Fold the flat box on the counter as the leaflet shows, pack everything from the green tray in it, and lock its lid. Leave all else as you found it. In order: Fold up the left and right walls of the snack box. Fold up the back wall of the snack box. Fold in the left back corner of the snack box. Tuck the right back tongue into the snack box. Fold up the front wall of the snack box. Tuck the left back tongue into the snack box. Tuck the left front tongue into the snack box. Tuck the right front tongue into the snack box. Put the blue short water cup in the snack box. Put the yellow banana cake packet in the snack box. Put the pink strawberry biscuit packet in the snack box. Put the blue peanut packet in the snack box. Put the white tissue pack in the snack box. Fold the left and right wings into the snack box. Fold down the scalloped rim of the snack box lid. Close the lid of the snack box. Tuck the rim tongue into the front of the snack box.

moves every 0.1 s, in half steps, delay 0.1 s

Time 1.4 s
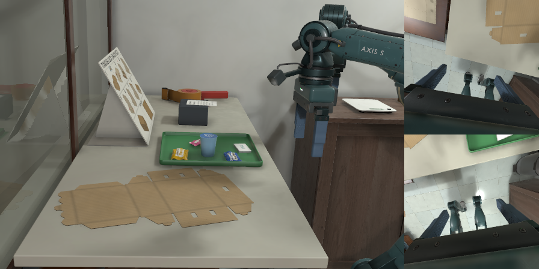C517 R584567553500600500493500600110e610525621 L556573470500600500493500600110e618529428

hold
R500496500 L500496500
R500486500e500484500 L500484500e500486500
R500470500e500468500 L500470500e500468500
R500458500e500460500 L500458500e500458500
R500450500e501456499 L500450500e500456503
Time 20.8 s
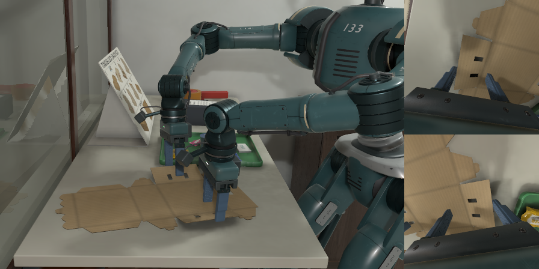C517 R485611527505599485469516594093e503533603 L509611473494599516468483593067e571540420

R501492496 L499494504506500503500
hold
hold
hold
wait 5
R503484491483500495500 L496486510517502505500
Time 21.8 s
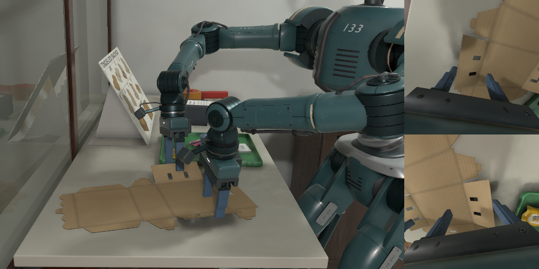C517 R485610527506598482469519593093e503533604 L509610474493598518468481593066e572540420

R505466483466500489500 L493472519534502511500
R511464471464500488500 L491468530536500512500
R512472467471500489487 L488474533529500511493
R512480467477500492500e502504504 L487482537521500507500
R509486470483500495478e501506501 L488486536517500505491
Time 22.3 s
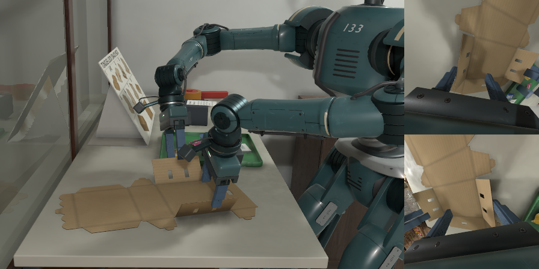C517 R487603521514590459471543585084e505536611 L507604480486590541472456585059e577543417

R509492473487500496500e501512499 L488492533514500505500
R508498474487500496481e500514494 L489496531513500504492
R508506474489500495500 L489504531510500504500
R508514474490500496481 L489512531510500504492
R508522477491500497500 L491520527510500504500
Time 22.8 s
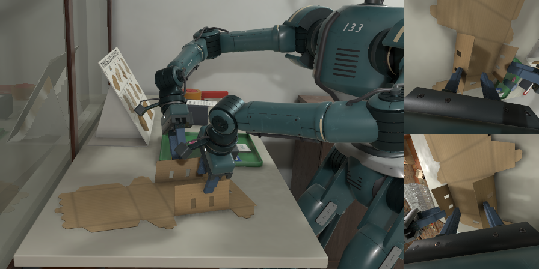C517 R489602513518584448473555579048e505540609 L504603489483584552474446580039e575547419

R508528480491500497486 L492524526509500503495
R507534484491500497500 L492530520509500503500
R504534487491500497500 L493534516509500503500
R503532491493502499500 L497532511506500503500
R501526493496502499500 L499524507504500501500
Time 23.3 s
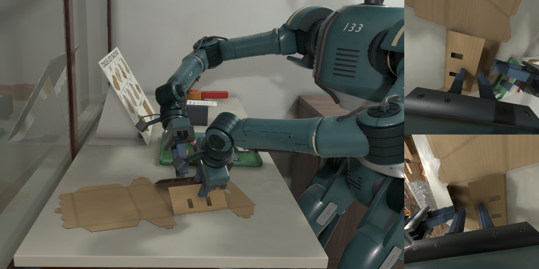C517 R491611509520579442475561575030e506547607 L502610495481579559475438575030e574553422

R501518496 L500516503
R500508497 L499510501
R500504500
R500500500 L500502500
R499486504503500500500 L501488496497500500500
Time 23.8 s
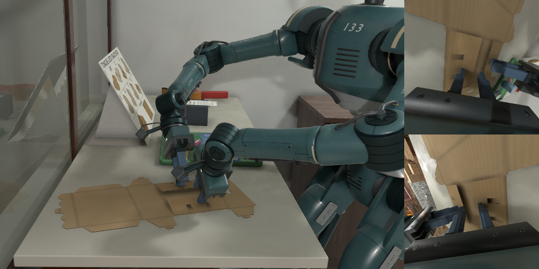C517 R491614508519578441475562574029e506548607 L502613496480578560475437574030e574554422

R497470511506500503500 L504470490493500499500
R492454523510500504500 L508452477490500496500
R487450537513498504500 L512448464489500495500
R481456551513498504500 L516456449487500496500
R480468561514500505500e504458534 L520464439489498495508
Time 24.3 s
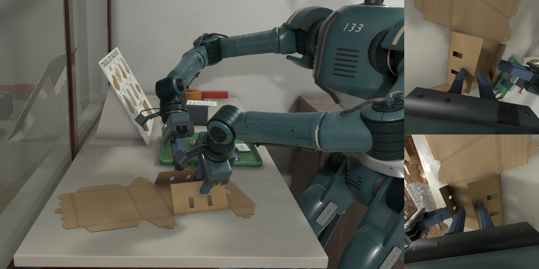C517 R489604514518583447473555579030e506540612 L504603489482583553474444579030e577546418

R490478545523500508500e497458509 L515460453498488487500
R500484523531500511500e490456479 L504454470507476479515
R505486513536500512500e486458462 L492460473516458463500
R506486514537500511500 L482466466523442450523
R506486514537500511500 L474472464524436443500
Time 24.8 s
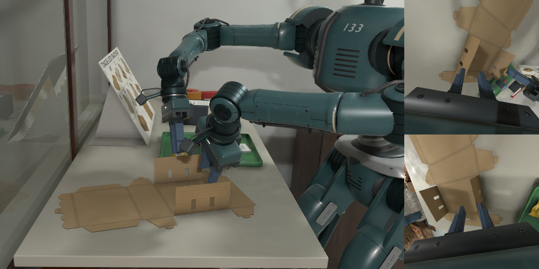C517 R488598524510595471470531590030e504528608 L505592478489584554444450566036e579541415

R505486513536500512500 L472478462521434440521
R502490507520500508500 L472480462518436437500
R500496503506500503500 L471480461517438436511
L469480462516440435500e462486525
L469480462514442433508e460484531
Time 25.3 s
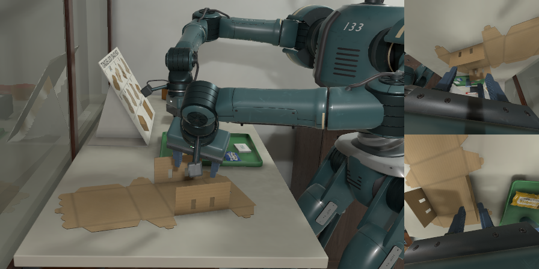C517 R488595526503599490469510594030e503524602 L497586467500576566401492509069e570538421

L471480461511444433500
L472482465509450436500
L483488478505468460500
L494496492500488486500
R501500499
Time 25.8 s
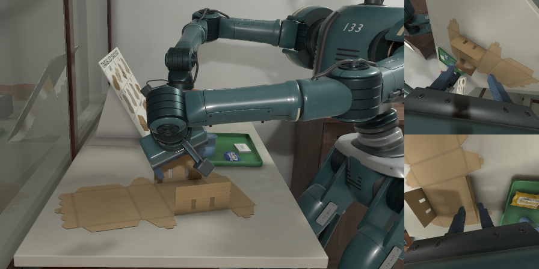C517 R488595526503599490469511594030e503524602 L491581459508567574414542471077e561536429

L500502500
hold
hold
L500502500
hold
L500502500
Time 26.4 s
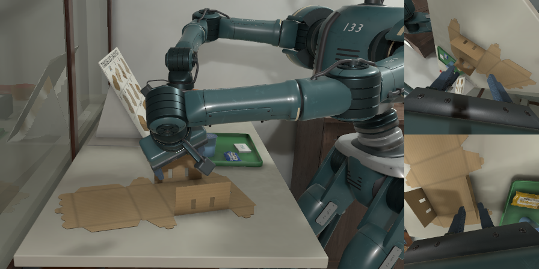C517 R488595526503599490469511594030e503524602 L491582459508568573414542471077e561537429

hold
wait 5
R497536500504498501495
R496566502509498503493
R496562502507498501500
R496538502504498501478
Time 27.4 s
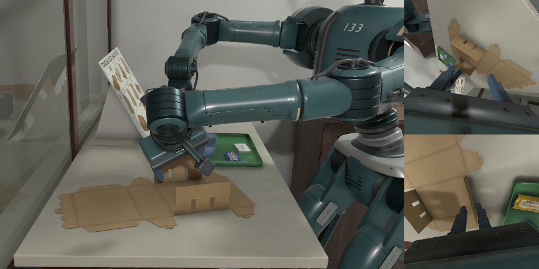C517 R488604526502600494468507594023e502528598 L491582459508568573414542471077e561537429

R499518501
hold
hold
hold
hold
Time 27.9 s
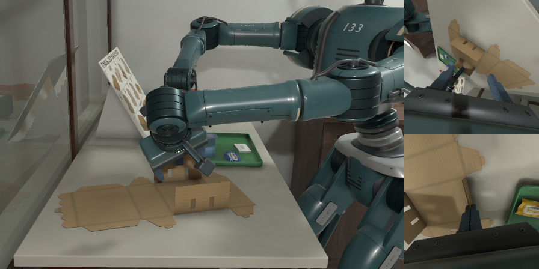C517 R487608526502600495467505594000e502529598 L491582459508568573414542471077e561537429

R500500500499500501500
R504496501496500510500
R509490503495500520500
R513484507489500531500e505472530
R519480510485500541500
R524480512484500546500
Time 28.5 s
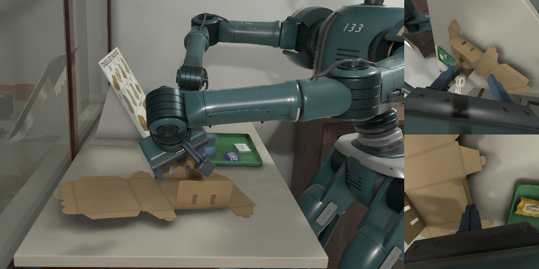C517 R490605527483598489466505594000e503524604 L491582459508568573414542471077e561537429

R527482509483500547500
R524486509484500543500
R521490507488500536500
R511496503493500521500
R503500500
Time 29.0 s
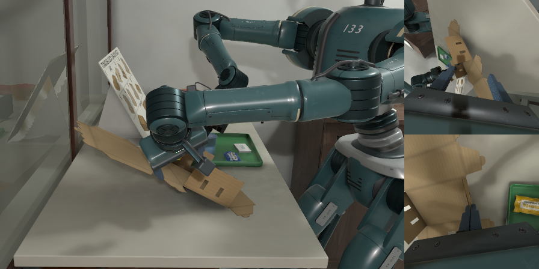C517 R496600529449582476464504593000e504526608 L491582459508568573414542471077e561537429

hold
hold
L501524525500500500493
L501550551503498500486
L501558562
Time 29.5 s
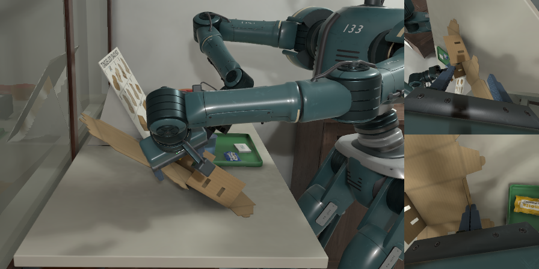C517 R496600529448582476464504593000e504526608 L491586463508568573414542471069e561540429

L500554558500498500496
L500542544
L501526528500498500460
L500512514500500500460
L499504504500500500460
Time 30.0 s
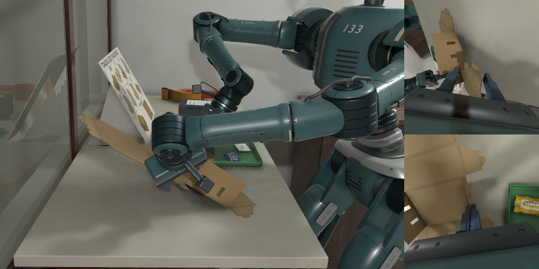C517 R496600529448582476464504593000e504526608 L491597475507567574415543470047e561545430

L500500500500500500460
L500500500500500500466
hold
hold
hold
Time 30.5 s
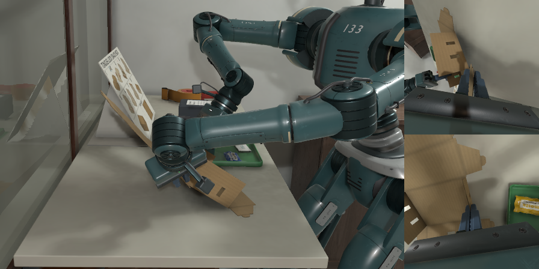C517 R496600529448582476464504593000e504526608 L492597476508567574415543470004e561545431

hold
hold
R500500500500498503524
hold
R500500500
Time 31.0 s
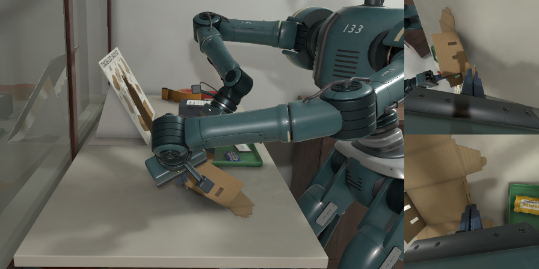C517 R496601529448582476464504593011e504526608 L491597475508567574415543470001e561545431

R500500500500500500500
R503496500
R516476507
R529454514 L499502499500500503500
R534444516 L497508497497500509500
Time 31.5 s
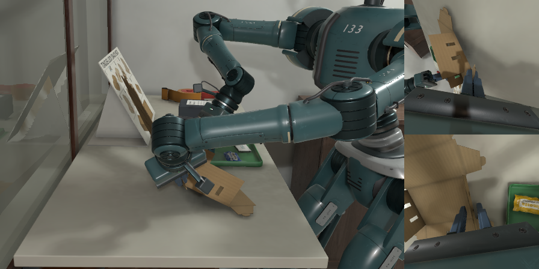C517 R499597530448582476464504593024e504523609 L491597475508567574415543470001e561545430

R529448519497504497500 L493518496493500516500
R495470528484524479500 L490526496492500520500
R461492538471544461500 L491532497491500524500e518502484
R444504541465552453500 L493534499489500526500
R440508537468554450500 L494536497489500526500
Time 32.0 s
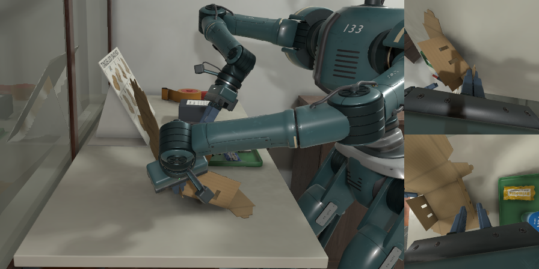C517 R498588538459587473488524596024e511522626 L489603475495572569409525468001e565546427

R437514525473556450500 L497536497491500524500
R438522513476558450500 L499532499492500523500
R441532498479558450500 L500526500493500519500
R443538490483558448500e481520471 L501520501493500513500
R444540483488558447500e476520458 L501514501495500509500
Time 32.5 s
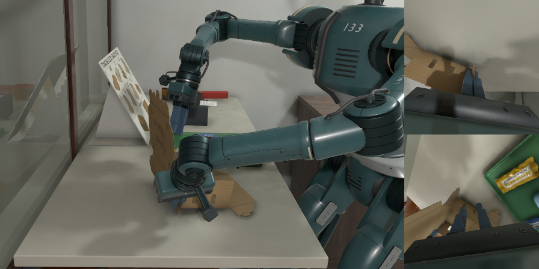C517 R481595542487593466553535577024e512527628 L489611474480574564406504467001e570549423

R446540481490558446497 L500508500497500506500
R446540481495558445500 L500508500496500502500
R449536484499554449500 L500506500496500499500
R467522491499534469500 L500504500496500499500
R489508497
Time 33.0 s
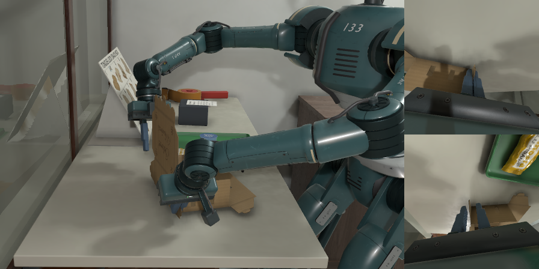C517 R467605538514591461593501536021e506536613 L489613475478575562406500466001e571549423

L501502499
hold
hold
hold
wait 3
R505526489501502499497 L500504500
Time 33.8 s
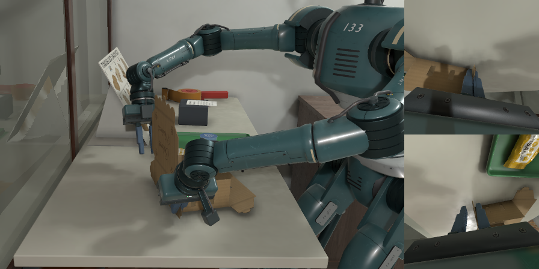C517 R466605538514591460594500534021e506536614 L489613475478575562406500467001e571550423

R512550479501502499495 L500506500
R512550479
R507530487500502500484
R504514493
hold
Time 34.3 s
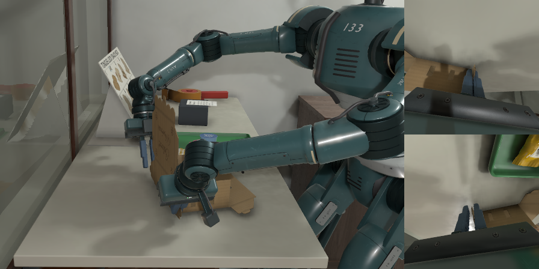C517 R469615533514591461595499532003e505540610 L489614475478575562406500466001e571550423

hold
R500502500500506500500
R504502501500534500500e502482518
R509502503500566500500
R510502501500576500500
